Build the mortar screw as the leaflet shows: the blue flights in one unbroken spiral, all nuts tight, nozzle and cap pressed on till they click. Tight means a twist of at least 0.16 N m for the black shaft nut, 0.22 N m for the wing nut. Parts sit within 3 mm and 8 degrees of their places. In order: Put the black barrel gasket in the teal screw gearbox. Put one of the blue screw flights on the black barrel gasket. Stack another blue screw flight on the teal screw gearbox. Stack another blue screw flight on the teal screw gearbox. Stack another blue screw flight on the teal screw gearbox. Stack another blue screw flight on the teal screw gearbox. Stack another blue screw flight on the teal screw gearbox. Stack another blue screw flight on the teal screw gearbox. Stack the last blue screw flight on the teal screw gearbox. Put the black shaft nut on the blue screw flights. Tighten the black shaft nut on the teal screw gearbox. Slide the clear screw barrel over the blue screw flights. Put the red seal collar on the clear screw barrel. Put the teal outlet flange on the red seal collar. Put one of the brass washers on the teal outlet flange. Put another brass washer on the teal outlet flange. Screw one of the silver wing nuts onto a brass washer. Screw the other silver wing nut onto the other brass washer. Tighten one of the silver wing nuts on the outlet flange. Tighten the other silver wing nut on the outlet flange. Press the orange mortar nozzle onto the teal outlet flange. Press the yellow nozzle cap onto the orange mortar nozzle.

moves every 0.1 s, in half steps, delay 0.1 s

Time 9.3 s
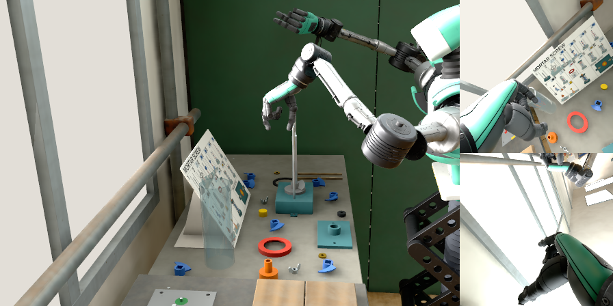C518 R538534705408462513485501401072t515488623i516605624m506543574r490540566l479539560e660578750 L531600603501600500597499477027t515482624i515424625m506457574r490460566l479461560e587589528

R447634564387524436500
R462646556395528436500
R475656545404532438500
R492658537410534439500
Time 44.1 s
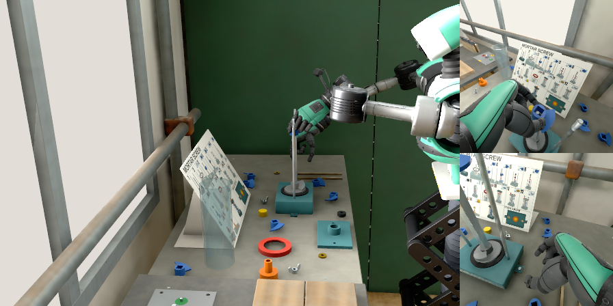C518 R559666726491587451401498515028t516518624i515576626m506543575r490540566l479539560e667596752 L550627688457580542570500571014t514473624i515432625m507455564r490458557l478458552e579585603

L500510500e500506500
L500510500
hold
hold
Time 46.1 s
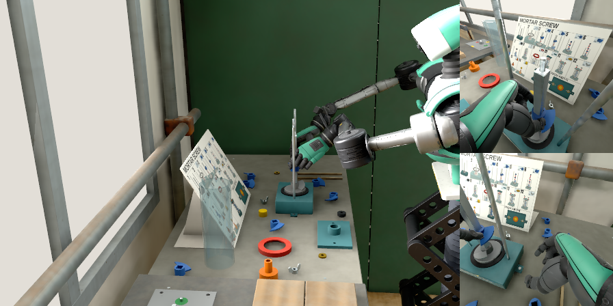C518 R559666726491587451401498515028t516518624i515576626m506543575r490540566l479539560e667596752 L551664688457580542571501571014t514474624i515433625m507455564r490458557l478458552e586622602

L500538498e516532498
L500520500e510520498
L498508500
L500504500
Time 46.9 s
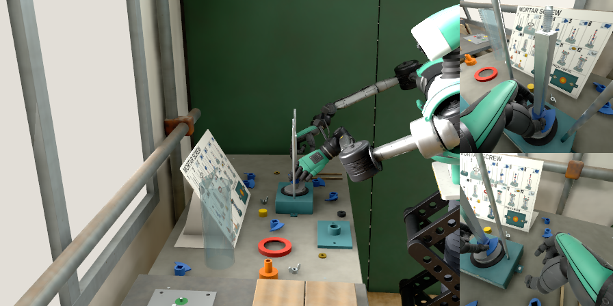C518 R559666726491587451401498515028t516518624i515576626m506543575r490540566l479539560e667596752 L551672688457580542571501571014t514474624i515433625m507455564r490458557l478458552e588627602

Lt500499500i500501500
Lt500501500i500499500
Lt500501500i500498500
L500498500t500502500i500498500
L502494500t500503500i500497500
L511482495t501507500i500494500m500500502r500501502l500501501
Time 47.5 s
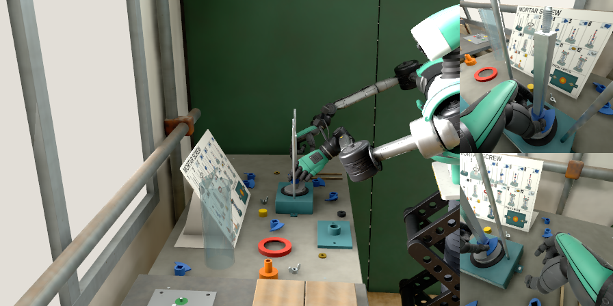C518 R559666726491587451401498515028t516518624i515576626m506543575r490540566l479539560e667596752 L550672688457580542571501571018t514476624i515431625m507455564r490458557l478458552e588627602

R503500497 L523468493m500501505r500501504l500500503
R515502484502502500500 L550456486t501504500m500500506l501502505
R533506466504504499500 L570452474m499500506l500501503e492496483
R554508440502504500500 L564460446t500501500i500498500m499500505r500500502e485500460
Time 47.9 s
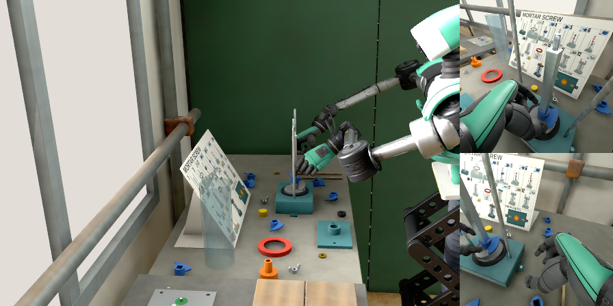C518 R561666724491587452401499515028t516518624i515576626m506543575r490540566l479539560e668596753 L558665685457580542571500571026t515482624i515425625m507456570r490459561l479460556e587626600

R570510420500504500500 L537472420r500500502l500500502e479504435
R579520408498500500500 L495494399i500499500e474506405
R582530409496498501500 L460510388r500500502e476500387
R571546426496496501500 L438520383r500500502l500500502e484496376
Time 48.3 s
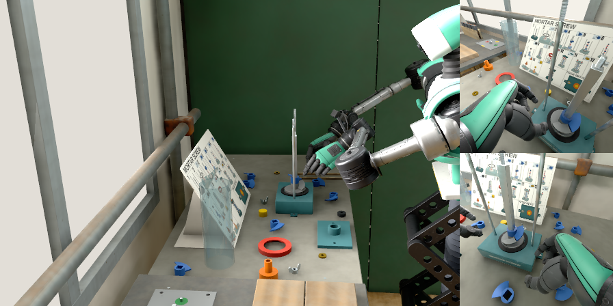C518 R575670707490587451401498517028t516518624i515576626m506543575r490540566l479539560e677596752 L562660668457580543571500571027t515482624i515424625m506456574r490459563l478460558e583627588

R553556447498496500500 L437522385e494490376
R532554470500496498500 L437522387r500500502e503486378
R517542486 L440520391r500501501l501501501e512482384
R505524495 L444518400r500501501e518480399
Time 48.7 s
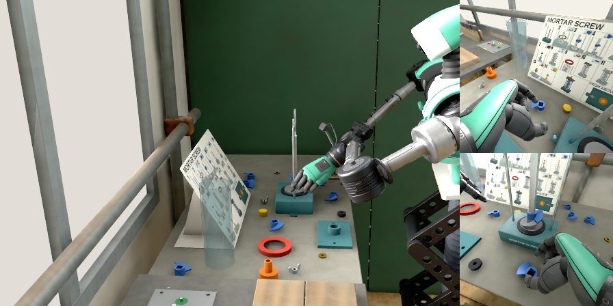C518 R585681697492586450401499514028t516518624i515576626m506543575r490540566l479539560e678598752 L547665642457580542571500571027t515482624i515424625m506456574r490459565l478460560e581624556

R502508500 L453514414e520480417
L464512432e519484438
L474508451e514488456
R500500500 L485504473
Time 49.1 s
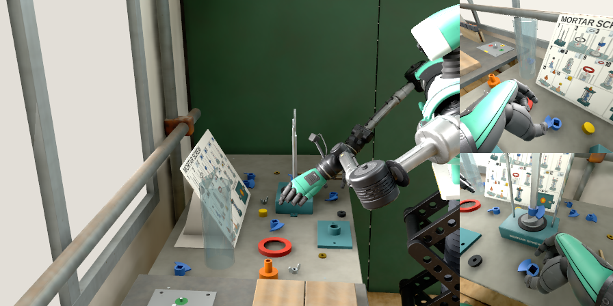C518 R585682697492586450401499514028t516518624i515576626m506543575r490540566l479539560e678598752 L539668629457580542571500571027t515482624i515424625m506456574r490460566l479461560e584621544

hold
hold
hold
R500508500500502500500
R498516499500504500500
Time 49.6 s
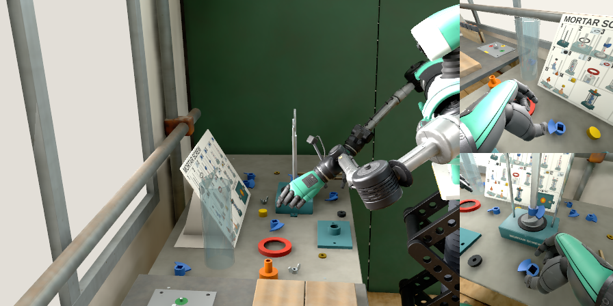C518 R585682697492586450401499514028t516518624i515576626m506543575r490540566l479539560e678598752 L538668627457580542571500571027t515482624i515424625m506456574r490460566l479461560e585620541

R498530499
R498538500
R500534500
R502522500
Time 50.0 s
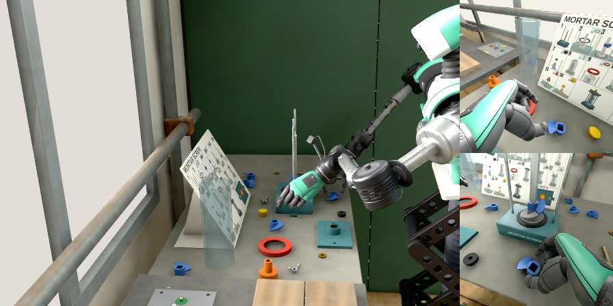C518 R585688696491586450401499515028t516518624i515576626m506543575r490540566l479539560e674600752 L538668627457580542571500571027t515482624i515424625m506456574r490460566l479461560e585620541

R502510500
hold
hold
Rt500503500i500497500
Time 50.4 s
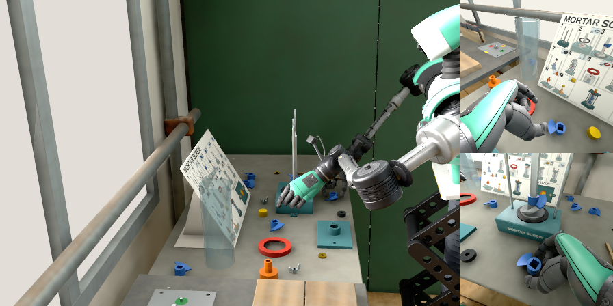C518 R585691696491586450401499515028t516518624i515576626m506543575r490540566l479539560e673601752 L538668627457580542571500571027t515482624i515424625m506456574r490460566l479461560e585620541

Rt500505500i500495500
Ri500495500
Rt500504500i500495500
Rt500504500i500495500
R500500500t499504500i499495500
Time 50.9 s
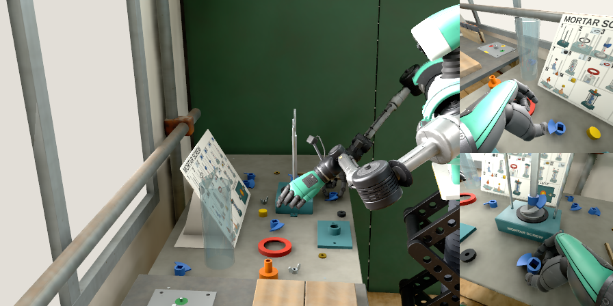C518 R585691696491586450401499516021t516522624i515571626m506543575r490540566l479539560e673601752 L538668627457580542571500571027t515482624i515424625m506456574r490460566l479461560e585620541

Rt499504500i499494500
Rt499504500i500494500
Rt500502499i501496499m500500499
Rt501506499i502493498m500500497r500500498l500500498
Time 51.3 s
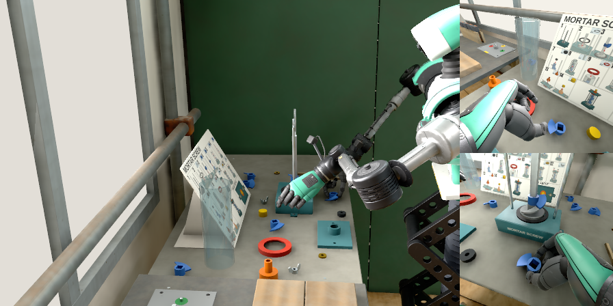C518 R585691696491586450401499516015t515525625i515567626m506543575r490540566l479539560e673601752 L538668627457580542571500571027t515482624i515424625m506456574r490460566l479461560e585620541

Rt501507498i501493497r500500497l500500497
Rt501509498i501492498m500500497
Rm500500497r500500497l501500497
Rm500500497r500500497
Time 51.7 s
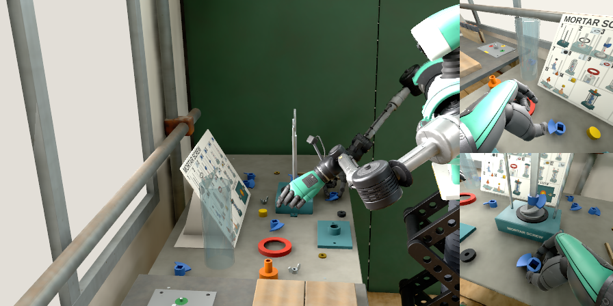C518 R585691696491586450401499516014t515526624i515566625m506543572r490540563l479539557e673601752 L538668627457580542571500571027t515482624i515424625m506456574r490460566l479461560e585620541

Rm500500497l500500498
R500496500m500500497r500500497l500500498
R500478500
R498454500500502502500m500500497r500501498l500501498
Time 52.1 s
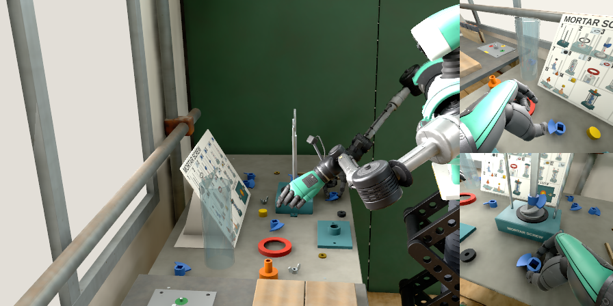C518 R585691696491586450401499516014t515526624i515566625m507544568r490540560l479539554e673601752 L538668627457580542571500571027t515482624i515424625m506456574r490460566l479461560e585620541

R493422497500506502500
R488400494500510500500
R483380490500514500500t501507499m500501499r499501499l500501499
R478372487500518498500
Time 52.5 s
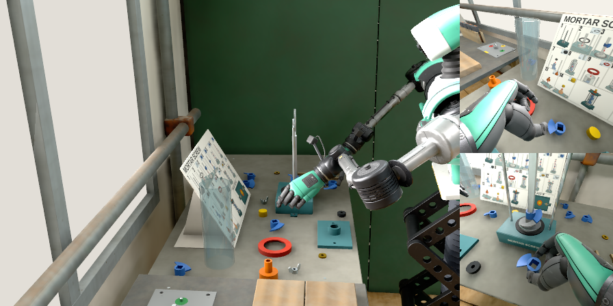C518 R584677696488586451402498520014t515526624i515566625m507544565r490541558l479540553e680597752 L538668627457580542571500571027t515482624i515424625m506456574r490460566l479461560e585620541

R474368485500520500500
R472366486500522500500
R470368484500524500500
R467368483500528500500
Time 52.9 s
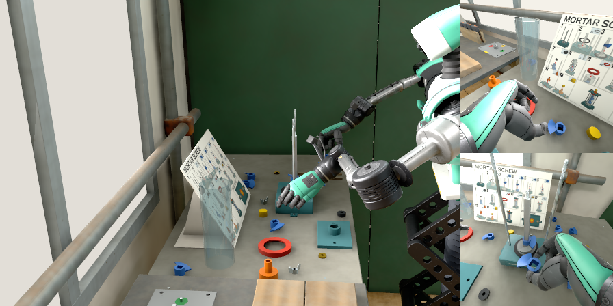C518 R578647694481586453407498536015t515526624i515566625m507544564r490541557l478541552e683594752 L538668627457580542571500571027t515482624i515424625m506456574r490460566l479461560e585620541

R463370482500532500500
R457374483500538500500e415464503
R445396482500554500500e379448493
R434420480500570500500e353440477
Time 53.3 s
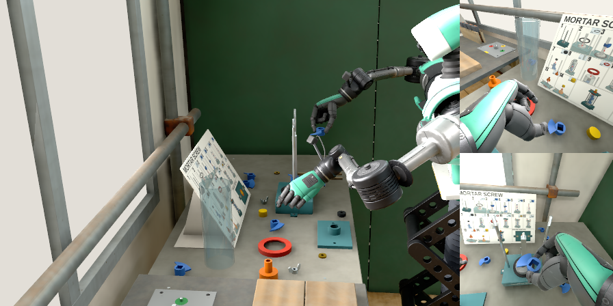C518 R572624691472586458416499554015t515526624i515566625m507544564r490541557l478541552e672590753 L538668627457580542571500571027t515482624i515424625m506456574r490460566l479461560e585620541

R430458481500578500500e342446456
R431482485500580502500e348454439
R440506489500572502500e372470433
R451518493502560501500e397488438
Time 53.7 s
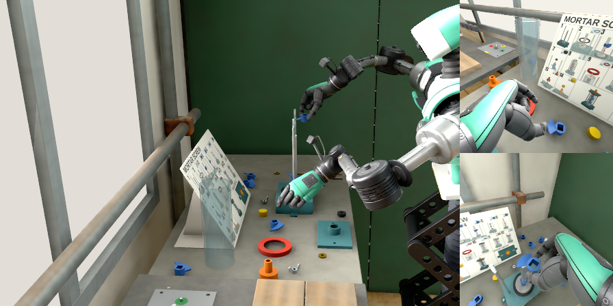C518 R558613689455586476453500588015t515526624i515566625m507544564r490541557l478541552e643579746 L538668627457580542571500571027t515482624i515424625m506456574r490460566l479461560e585620542

R467530497502538500500e434500456
R483532498500520500500e466508477
R494522501e488504491
hold
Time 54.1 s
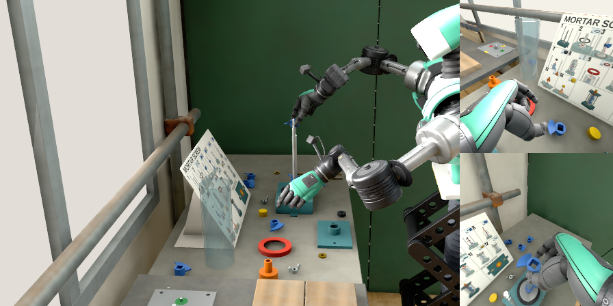C518 R550618688450586491482500598015t515526624i515566625m507544564r490541557l478541552e628578737 L538668627457580542571500571027t515482624i515424625m506456574r490460566l479461560e585620542

R500498500
hold
R500500500
R500504502500502500500
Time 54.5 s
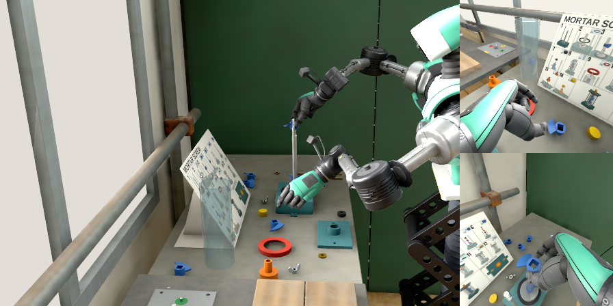C518 R550619688450586491482500598015t515526625i515566625m507544564r490541557l478541552e628578737 L538668627457580542571500571027t515482624i515424625m506456574r490460566l479461560e585620541

R500508502
R500510500500504502500
R500512500
R502512500
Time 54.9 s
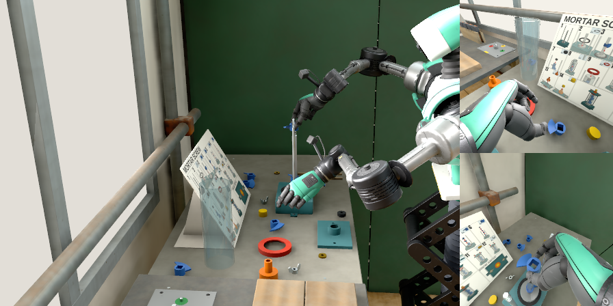C518 R550621688449586492484500599015t515526624i515566625m507544564r490541557l478541552e627579736 L538668627457580542571500571027t515482624i515424625m506456574r490460566l479461560e585620541

R502512500
R500510500t502508498r500501500
R500510500
R500510500
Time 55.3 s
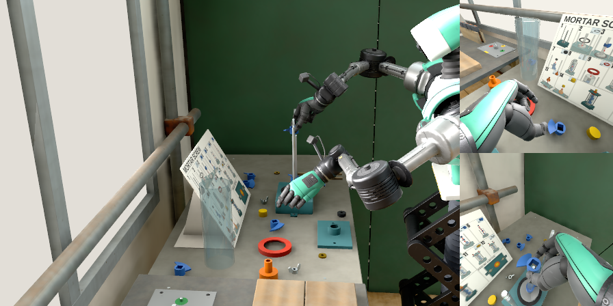C518 R550624689449586492484500599015t516526624i515566625m507544564r490542557l478541552e627580736 L538668627457580542571500571027t515482624i515424625m506456574r490460566l479461560e585620541

R502510500
R502510500
R502510500
R500510500
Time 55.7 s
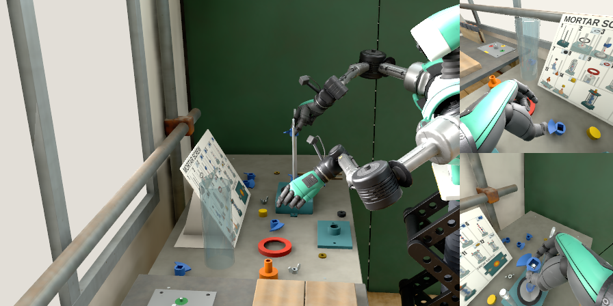C518 R550626689449586492485500599015t516526624i515566625m507544564r490542558l478541552e627581737 L538668627457580542571500571027t515482624i515424625m506456574r490460566l479461560e585620541

R500510500
hold
hold
hold
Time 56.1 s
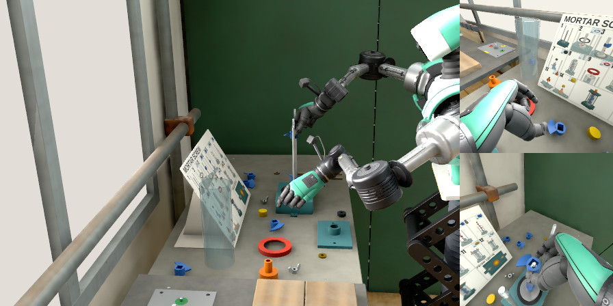C518 R550628688449586492484500599015t517526624i515566625m507544564r490542558l478541552e626582737 L538668627457580542571500571027t515482624i515424625m506456574r490460566l479461560e585620541

R500510500
R500524500
R500546502t499508498
R500562502e493524496
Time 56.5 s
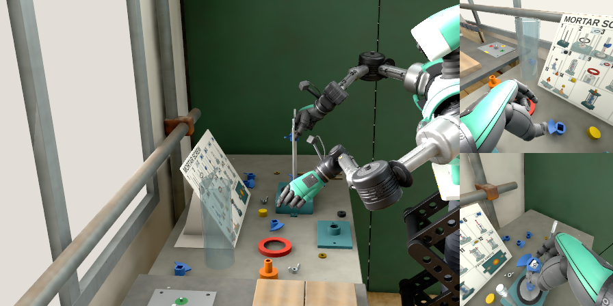C518 R550633688449586492484500599015t516526624i515566625m507544564r490542558l478541552e626584737 L538668627457580542571500571027t515482624i515424625m506456574r490460566l479461560e585620541

R500572500e493524497
R500574500e490526492
R500576500e490530494
R500574500e490530492
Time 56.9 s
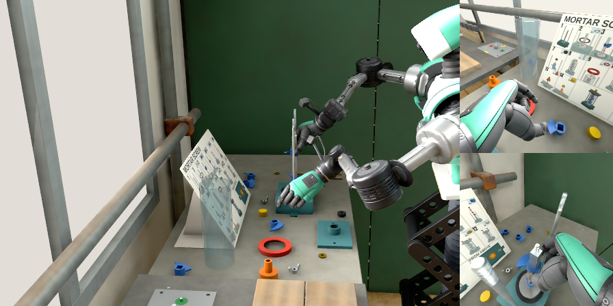C518 R550646688449586492484500599015t515525624i515566625m507544564r490542558l478541552e625588736 L538668627457580542571500571027t515482624i515424625m506456574r490460566l479461560e585620541

R500574500t502508499e492532494
R500568500e492530492
R502552500e495522495
R500530500
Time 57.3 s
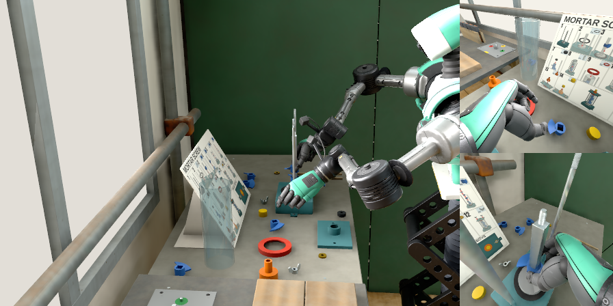C518 R550661688449586492484500599015t515525624i515566625m507544564r490542558l478541552e623595734 L538668627457580542571500571027t515482624i515424625m506456574r490460566l479461560e585620541

R500514500
R500506500
R500502500
hold
